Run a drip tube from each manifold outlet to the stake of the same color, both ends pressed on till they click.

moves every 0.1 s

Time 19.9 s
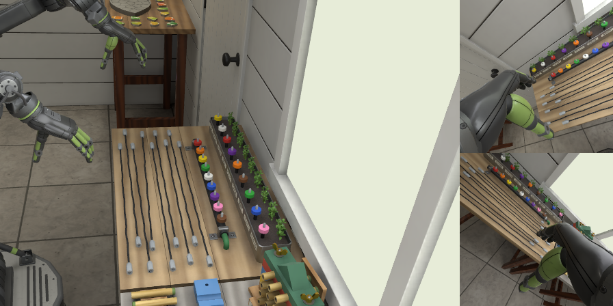C532 R414674508500600501595500531096t515488623i521606624m504606625r487607622l472604602e354673456 L433654606500600500405500468096t515512623i521394624m504394625r487393622l472396602e369623663

R499499501 L498499501
B505498497
B516492491
B529484483
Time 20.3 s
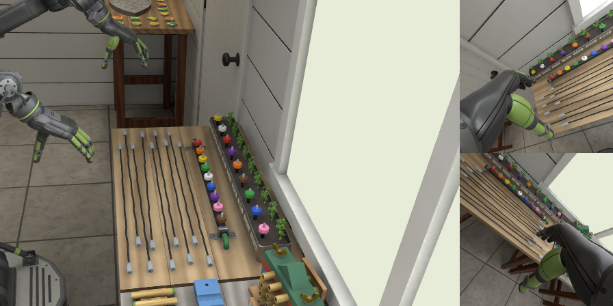C532 R414674507501600500595499530096t515488623i521606624m504606625r487607622l472604602e355673455 L434653604500600500405500470096t515512623i521394624m504394625r487393622l472396602e373623662

B540478478
B545475475
B542477477
B532482482
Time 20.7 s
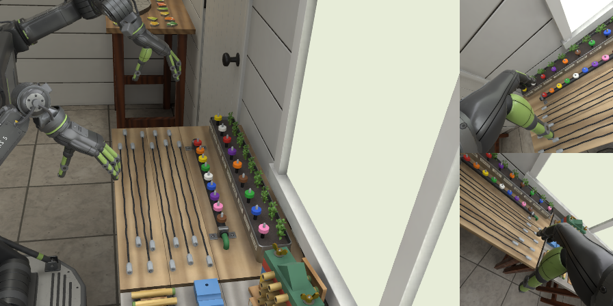C532 R434675493499600501597500523096t515488623i521606624m504606625r487607622l472604602e366673448 L462655589499600500403499477096t515512623i521394624m504394625r487393622l472396602e399623653

B517490490
R489494503
hold
hold
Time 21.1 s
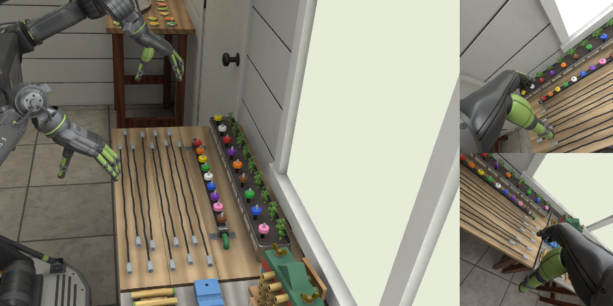C532 R433674492501600501598499521096t515488623i521606624m504606625r487607622l472604602e369674446 L461653588500600500402500478096t515512623i521394624m504394625r487393622l472396602e404622651

hold
hold
hold
hold
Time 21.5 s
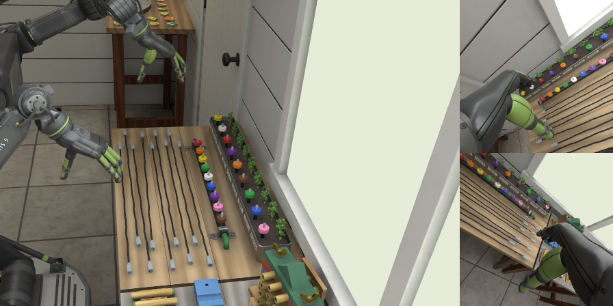C532 R434675492500600501598500521096t515488623i521606624m504606625r487607622l472604602e369673446 L463654587499600500402499478096t515512623i521394624m504394625r487393622l472396602e405623650

hold
hold
hold
Lm500501500
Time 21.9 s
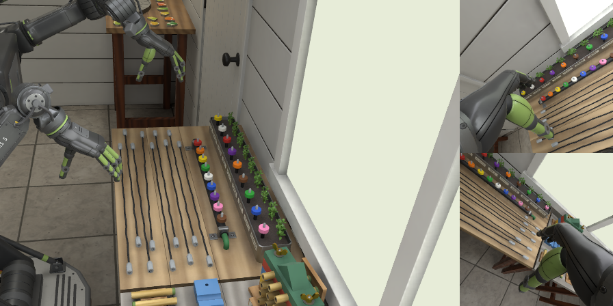C532 R433674492500600501598500522096t515488623i521606624m504606625r487607622l472604602e369673446 L462654588500600500402500478096t515512623i521394624m504394625r487393622l472396602e405623651

Li498500500m500515500r500508501l500501501
Li496500500m500547485r500538496l502520507
Li495500500m501555465r502563471l505552498
Lm502542453r502554450l507562471
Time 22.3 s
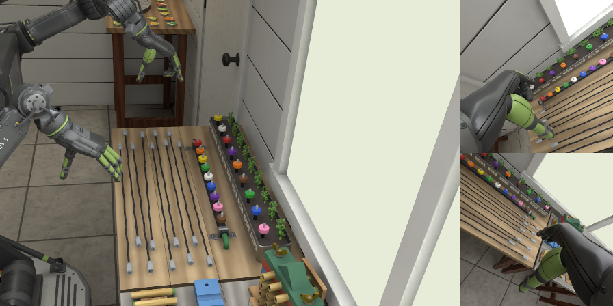C532 R434674492500600501598500522096t515488623i521606624m504606625r487607622l472604602e369673446 L462654588499600500402499478076t515512623i517395624m505447601r488447606l475434607e405623650

Li498500500m502518464r502527451l505541452
Lr501505473l502514464
Ll500499485
Lr500499497l501500497
Rm500499500 Ll501500498
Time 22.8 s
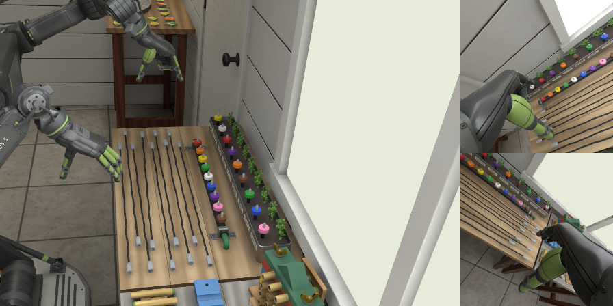C532 R434674492500600501598500522096t515488623i521606624m504606625r487607622l472604602e369673446 L462654588499600500402499478072t515512623i516395624m506457575r490460567l479461563e405623650

Ri498500500m500485500r500492501l500499501
Ri496500500m500453485r500462496l502480507 Ll500500498
Ri495500500m501445465r502437471l505448498 Ll500500498
Rm502458453r502447450l507438471
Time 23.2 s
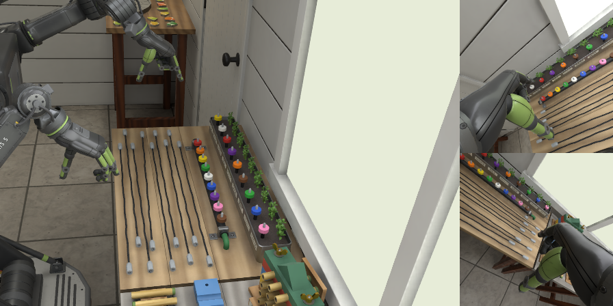C532 R434674492500600501598500522076t515488623i517605624m505553601r488553606l475566607e369673446 L462654588499600500402499478072t515512623i516394624m506457575r490460566l479461561e405623650

Ri498500500m502482464r502474451l505459452
Rr501495473l502486462
Rl500500482
hold
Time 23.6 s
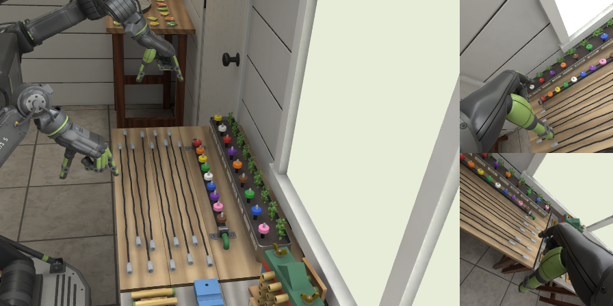C532 R434674492500600501598500522072t515488623i516605624m506543575r490540568l478538562e369673446 L462654588499600500402499478072t515512623i516394624m506457575r490460566l479461560e405623650

Rr500500498l501500498
R499499501l501501499
R500500501
R501501501
R501502501501501501500e502504501
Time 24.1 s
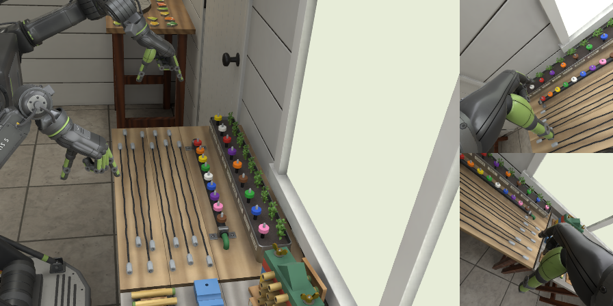C532 R434675492500600501598500521072t515488623i516605624m506543575r490540566l479539560e369673446 L462654588499600500402499478072t515512623i516394624m506457575r490460566l479461560e405623650

R502503502e504506502
R503504502e503506502
R504505502501500501500e503506502
R504506503501501501500e504507502
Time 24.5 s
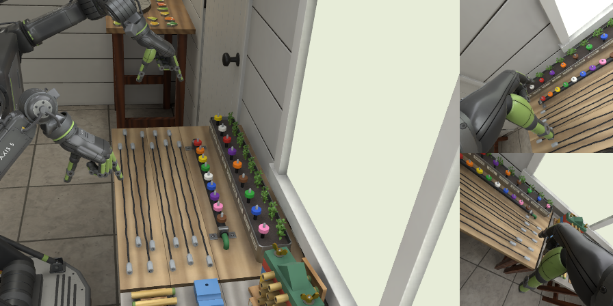C532 R436678493498600503598501521072t515488623i516606624m506543575r490540566l479539560e371675447 L462654588499600500402499478072t515512623i516394624m506457575r490460566l479461560e405623650

R505506504501501501500e505507502
R505507505501500501500e506507503
R507507505501500501500e508508504
R508508506501501502500e510508504
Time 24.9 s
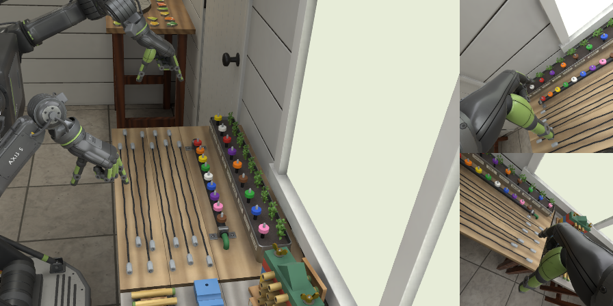C532 R439681495496600505598503520072t515488623i516606624m506543575r490540566l479539560e374678448 L462654588499600500402500478072t515512623i516394624m506457575r490460566l479461560e405623650

R508509507e510508505
R508510508500500501500e510508505
R509510510500499501500e511508505
R509510511500499502500e513508506
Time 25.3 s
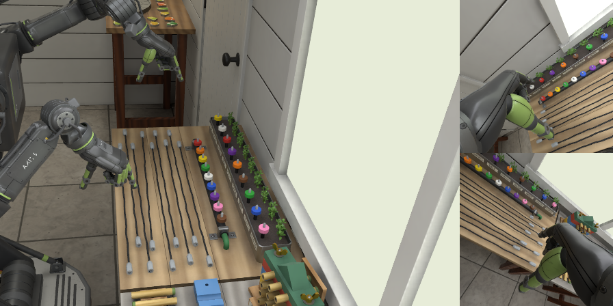C532 R444686499493600505598505521072t515488623i516606624m506543575r490540566l479539560e378681450 L462654588499600500402499478072t515512623i516394624m506457575r490460566l479461560e405623650

R510509512e514507507
R510509513499499501500e514507507
R510509515498499501500e517504508
R511509516498498501500e517504508
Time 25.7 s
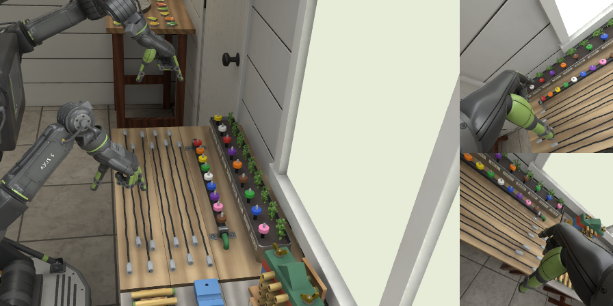C532 R449691504491600503597508523072t515488623i516606624m506543575r490540566l479539560e385682452 L462654588499600500402500478072t515512623i516394624m506457575r490460566l479461560e405623650

R511509516497498500500e517504509
R511508516496498500500e518502509
R511507517496498500500
R511506518495498499500e518497508
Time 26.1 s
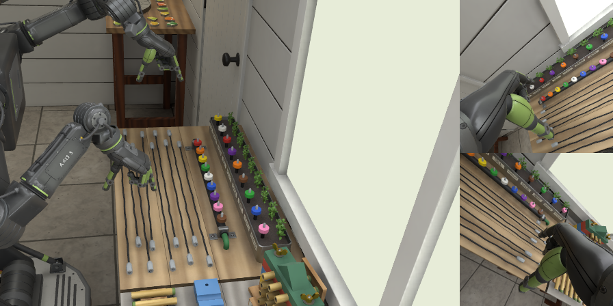C532 R455694511490599497596510526072t515488623i515606624m506543575r490540566l479539560e394683456 L462654588499600500402500478072t515512623i516394624m506457575r490460566l479461560e405623650

R511506517494497499500e518494508
R510505516494497499500e518494509
R510504516493498498500e517493508
R510503514492498497500e517490509
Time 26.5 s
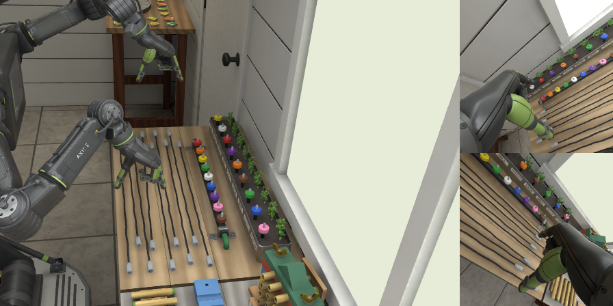C532 R459697517492599488595511528072t515488623i515606624m506543575r490540566l479539560e402680460 L462654588499600500402499478072t515512623i516394624m506457575r490460566l479461560e405623650

R510502513492498497500e516488508
R510501511491498497500e515487507
R510499509491498496500e514485507
R510499507490498496500e513485507
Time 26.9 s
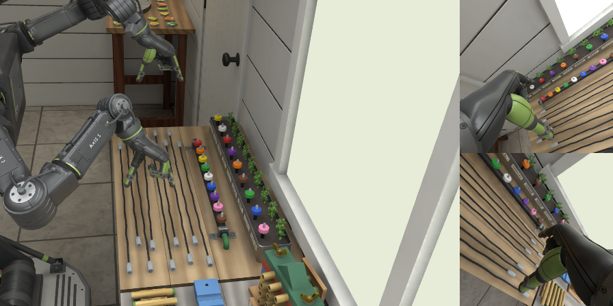C532 R466697522498596472595511530072t515488623i516606624m506543575r490540566l479539560e409674463 L462654588499600500402499478072t515512623i516394624m506457575r490460566l479461560e405623650

R510498505490499495500e512484507
R509497503489499495500e511482506
R509496500489499495500e510483507
R509495498489500495500e508484505
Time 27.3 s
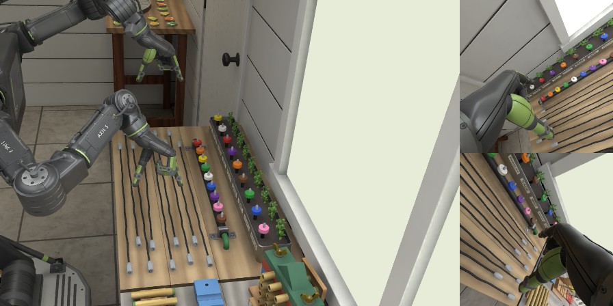C532 R471696522505590456595509530072t515488623i515606624m506543575r490540566l479539560e414667466 L462654588499600500402499478072t515512623i516394624m506457575r490460566l479461560e405623650

R509495497489500495500e507481504
R509494496489500494500e506483504
R509492494490501494500e505484504
R508492493491501495500e504484503
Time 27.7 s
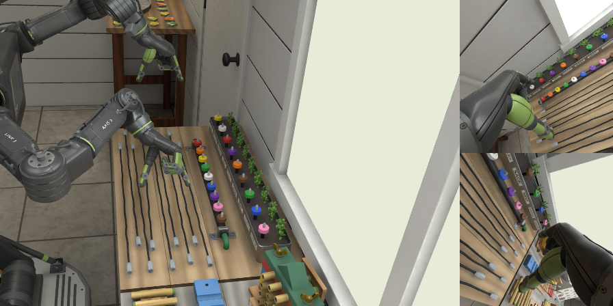C532 R475693519511581442596507528072t515488623i515606624m506543575r490540566l479539560e417660468 L462654588499600500402499478072t515512623i516394624m506457575r490460566l479461560e405622650

R507492492491501495500e503484503 Le500500499
R506491492491501495500e502484503
R506491492491501495500e501486501
R505491492492501496500e501488502
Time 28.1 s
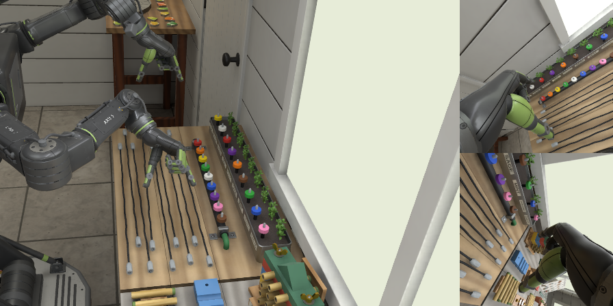C532 R478690515515573433597504526072t515488623i515606624m506543575r490540566l479539560e418653469 L462654588499600500402499478072t515512623i516394624m506457575r490460566l479461560e405622650

R505491492493501496500e500488501
R504492493494501496500e500491501
R503493494495501497500e500492501
R502494494496501498500e500492502
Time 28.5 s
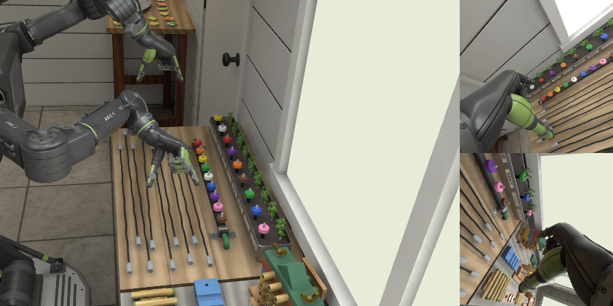C532 R481687511517565426597501524072t515488623i515606624m506543575r490540566l479539560e418648470 L462654588499600500402499478072t515512623i516394624m506457575r490460566l479461560e405622650

R501494495497501498500e499494500
R500495497497501498500e500497500
R500496498e500498500
Re500499500
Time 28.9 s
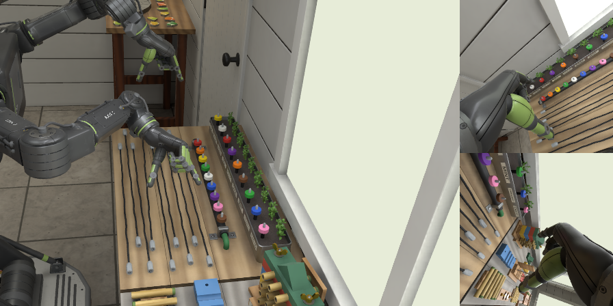C532 R482685509518562424597500523072t515488623i515606624m506543575r490540566l479539560e418646470 L462654588499600500402500478072t515512623i516394624m506457575r490460566l479461560e405622650

hold
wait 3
R497497501
hold
hold
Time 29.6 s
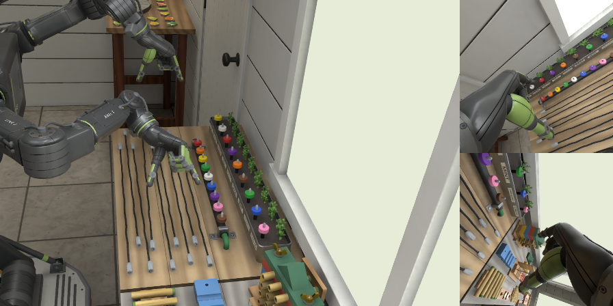C532 R481685509518562424597500523072t515488623i515606624m506543575r490540566l479539560e418646470 L462654588499600500402499478072t515512623i516394624m506457575r490460566l479461560e405622650

hold
R501503502t500510501i500490501 L499508509503500501500t500490501i500510501
R504508502t500512501i500489501 L500519519507500502500t500488501i500511501
R507512503t500514501i500486501 L501529529511500503500t500486501i500514501
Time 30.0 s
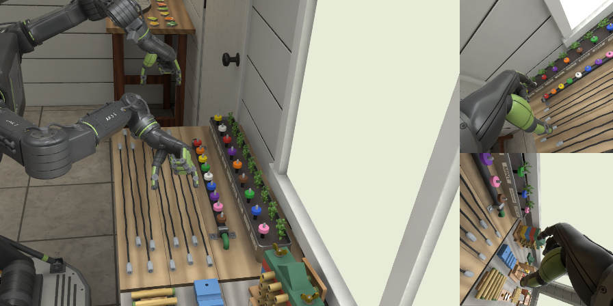C532 R482687509518562424597500523059t515496624i516597625m506543575r490540566l479539560e418647470 L463658591498600505402499478059t515504624i516403625m506457575r490460566l479461560e405624652

R509515504t500512500i500487500 L501535536513500503500t500488500i500513500
R510516504t500513500i500487500 L500538539514500503500t500487500i500513500
R509517503t500513500i500488500 L500538539514500503500t500487500i500512500
R509516502499500499500t500512500i500488500 L500538537514500504500t500488500i500512500
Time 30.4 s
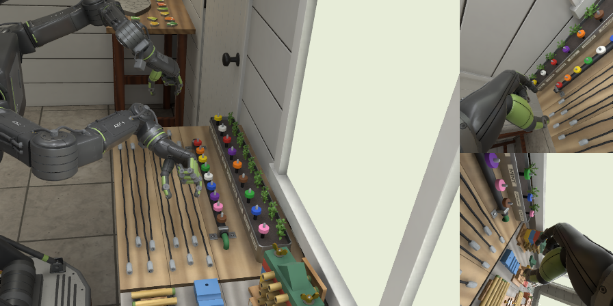C532 R487695510518562423597500523033t515513624i516579625m506543575r490540566l479539560e421650473 L464676610493596528403500478033t515487624i516421625m506457575r490460566l479461560e405630659

R509516502t500510500i500488500 L500538537515500504500t500490500i500512500e501511507
R510516503t500509500i500488500 L501539538517500504500t500491500i500512500e502511504
R510516503t500509500i500496500 L501539538519501504500t500491500i500504500e504513501
R510516504t500508500i499495500 L501540537520501505500t500492500i499505500e507516496
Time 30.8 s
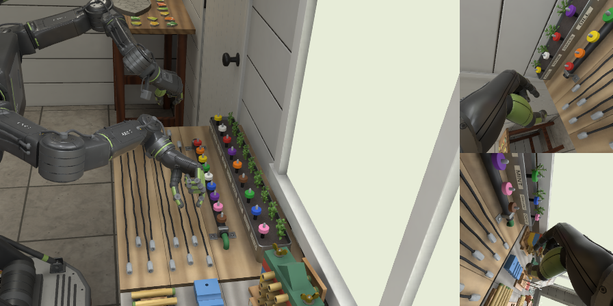C532 R492702511518561423597500523017t515523625i516568625m506543575r490540566l479539560e424653476 L465691625489587549402500478017t515477625i516432625m506457574r490460566l479461560e406635661

R509516503t500504499i500494499m500500499 L501539536521500505500t500496499i500506499m500500499l500500499e508517493
R508515503t502518494i503478493m500500497r500501498l500500498 L500537534520500505500t502482494i503522493m500500497r500500498l501500498e508519493
R507512502t500506498i501494498m500501500r500501500l500500499 L500532531517500504500t500494498i501506498m500499500r501500500l500500499e506517495
R505509502t501516496i502488496m500500498r500501498l500500498 L499524523513500503500t501484496i502512496m500499498r500500498l501499498
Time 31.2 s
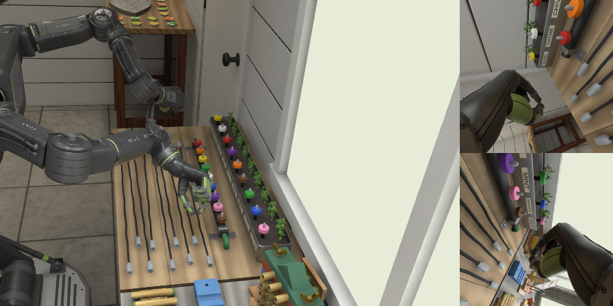C532 R496709512518562423597500523000t516537621i517553621m506543573r490540565l479539558e426656479 L466707641484568572402500478000t516463621i517447621m506457573r490460565l479461559e409643659

R503506502t499495502i498507503m500500501r500500501l500500501 L499516516509500502500t499505502i498493503m500500501r500500501l500499500
Rt500503499i500497499m500500498r500500498l500500499 L499507508t500496499i500503499m500500498r500500498l500499499
Rt499489503i498512503m500500502r500500502l500500501 Lt499511503i498488503m500500502r500500502l500500501
Rr500500501
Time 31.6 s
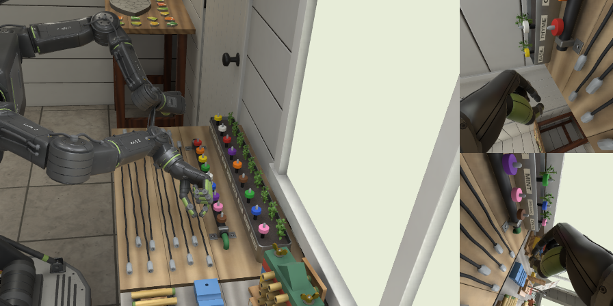C532 R497711513518562423597500523002t515534623i516559624m506543573r490540565l478539558e427657480 L467711645483562577402500478002t515465623i516441624m506456573r490460565l479461559e410645658

hold
hold
hold
L499498501
L498498501
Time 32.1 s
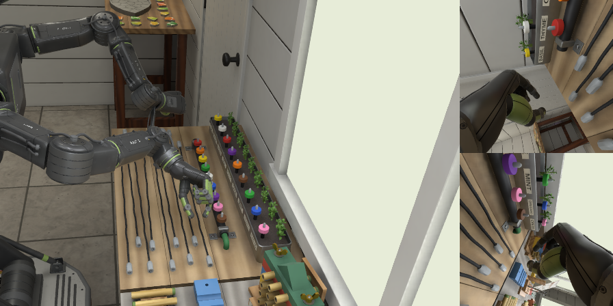C532 R497711513518562423597500523011t515529624i515565625m506543574r490540566l478539559e427657480 L467711645483562577402500478011t515471624i515435625m506456574r490460566l479461559e410645658

L498498501
hold
L499499501
hold
R499504500t500504500i500498500e501499502 L498505501
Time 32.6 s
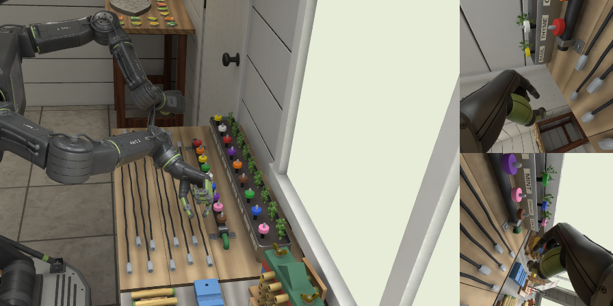C532 R497711513518562423597500523011t515528624i515565625m506543574r490540566l478539559e427657480 L467711645483562577402500478011t515471624i515435625m506456574r490460566l479461559e409645658

R499514500t501513497i502489497m500500498r500500498l501500499 L498514501
R499523500499499499500t501505499i501496499m500500499r500499500l501500500 L498523500500499500500
R499530500t501513496i502488496m500500498r500500498l500500499 L497530500
R499530500t500499500i499502501m500500501r500500501l500500501 L497531501500499500500
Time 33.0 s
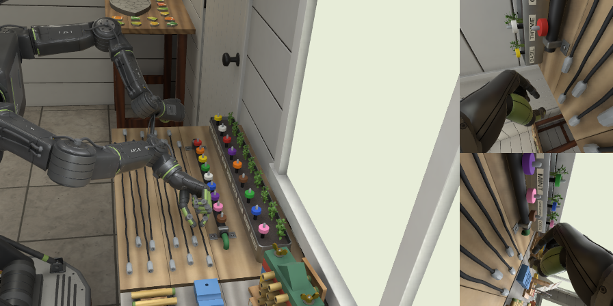C532 R497721512519561423597500523000t516538622i517557623m507543573r490540565l479539559e427660481 L466720645482562577403500477011t515471624i515435625m506456574r490460566l479461559e411651657

R498526500t500506498i500495499m500500498r500501498l500500499 L498527501e503524497
R498519500t499490503i498508503m500500502r500500502l500500501 L499520501e500521498
R499513500r500500501 L498513501e501515498
R499506501 L498506501
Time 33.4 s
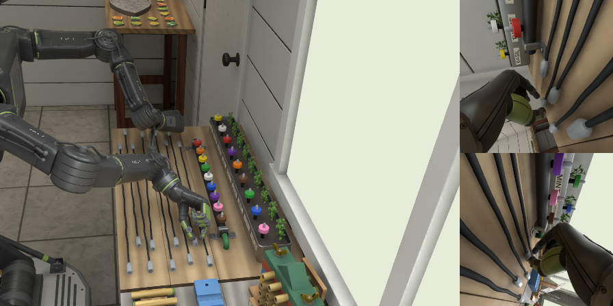C532 R497730512519561423597499523003t515534624i516560625m507543574r490540566l478539559e428665483 L466730645481562576403500476011t515471624i515435625m506456574r490460566l479461559e411659656

R498502501
R499500500t502499500 L500500500
hold
L499499500
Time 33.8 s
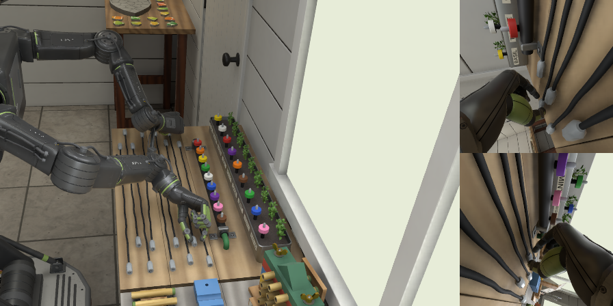C532 R497731512519561423597500523007t514530624i515562625m507543575r490540566l478539559e428665483 L466731645481562576403500477011t515471624i515435625m506456574r490460566l479461559e411660656

hold
R499500501t503500500 L499500501
R498501502 L499502501
R498503502 L499504501
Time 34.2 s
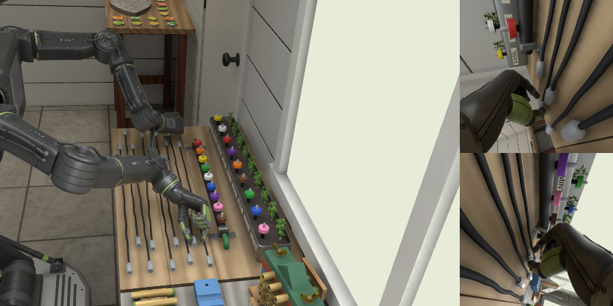C532 R497731512519561423597500523008t514530624i515562625m507543575r490540566l478539559e428666483 L466731645482562576403500477011t515471624i515435625m506456574r490460566l479461559e411661656

R498505501t504501500 L499504500
R499498501t505502500 L499498500
Rt506504500
R500497500
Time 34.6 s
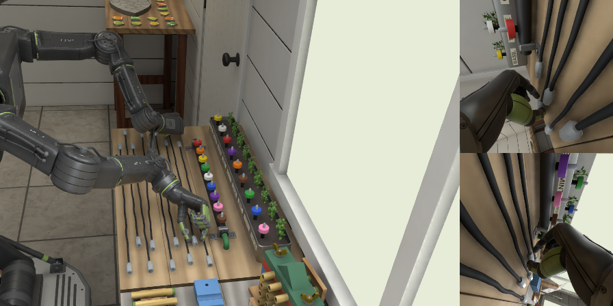C532 R497732513519561423597500524008t517530624i515562625m507543575r490540566l478539559e428666483 L466731645482562576403500477011t515471624i515435625m506456574r490460566l479461559e411661656

Rt500502500
hold
Rt499501500
Rt498500500
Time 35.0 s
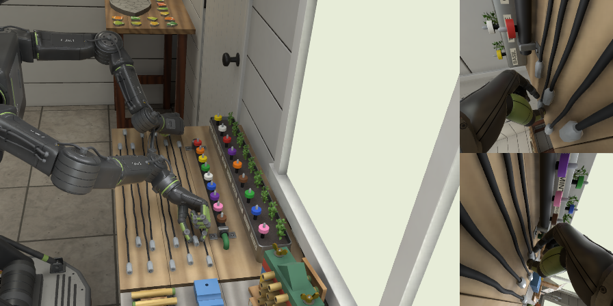C532 R497732513519561423597500524007t517531624i515562625m507543575r490540566l478539559e428666483 L466732645482562576403500477011t515471624i515435625m506456574r490460566l479461559e411661656

L499500501
L499502501
L499504501
L499505500
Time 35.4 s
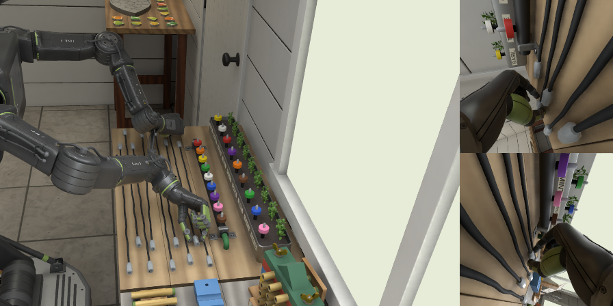C532 R497731513519561423597500524007t515531624i515562625m507543575r490540566l478539559e428666483 L466732645482562576403500477011t514472624i515435625m506456574r490460566l479461559e411661656

L498499500t501496500i500502500r500500499
Lt502492498i501506499m500500498r500500498l500500499
Lt502489497i502510497m500500497r500500497l501500497
L499499501i501508498m500500497r500500497
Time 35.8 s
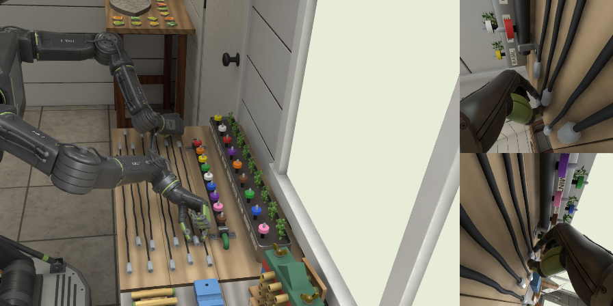C532 R497732513519561423597500524007t515531624i515562625m507543575r490540566l478539559e428666483 L466732645482562576403500477003t515466623i516439624m507456573r490460565l479461558e411661656

Lm500500497r500500497l501499497
Lm500500497r500500497
Lt500502501i500498500m500500497r500500497l500500498
Lt499504502i499496501m500500497r500499498l500500498
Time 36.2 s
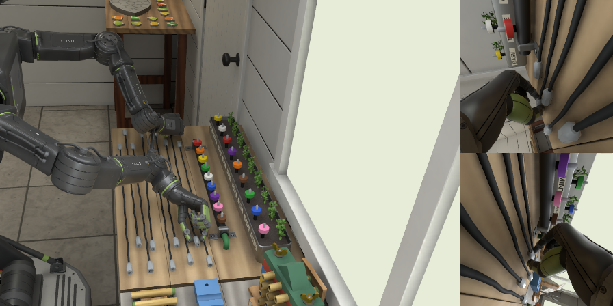C532 R497731513519561423597500524007t515531624i515562625m507543575r490540566l478539559e428666483 L466732645482562576403500477003t515465623i516440624m507456569r490460561l479460555e411661656

R499498502 Lm500501500r500499500l500500501
R498498505 Lt500503501m500501502r500500502l500500502
R497498507 Lm500500504r500500503l500501503
R496498508 Lr500500503
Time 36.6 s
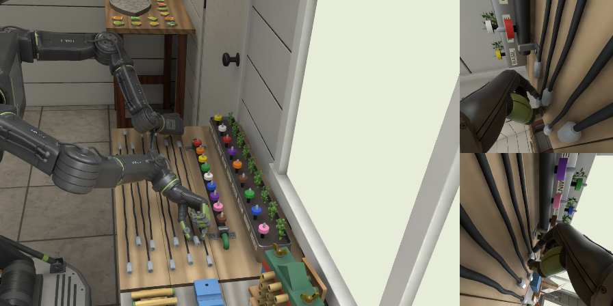C532 R496731514519561423597500524007t515531624i515562625m507543575r490540566l478539559e429666484 L466732645482562576403500477008t515469625i515436625m507457570r490459562l479460556e411661656

R497499506 Ll500500502
Lm499500501
hold
R499498501
Lm500500501
hold
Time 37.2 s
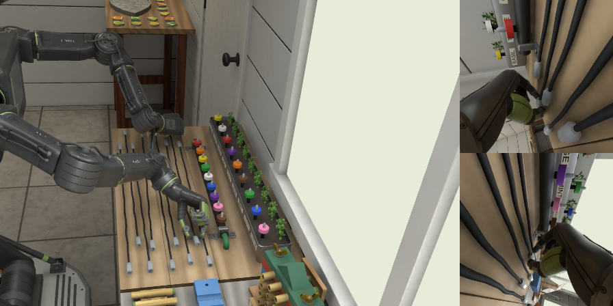C532 R496731515519561423597500523007t515531624i515562625m507543575r490540566l478539559e429666485 L466732645482562576403500477008t515469625i515436625m506456572r490459564l478460558e411661656

Rt500505500i501495500 L499499500t501495499i501505499
L499497499t501491498i501509498m500500498r500500498l501500498
R499499500t500505500i501495500 L499496498t501491498m500500497r500500497
Rt500501500i500499500 Lm500500497l501499498
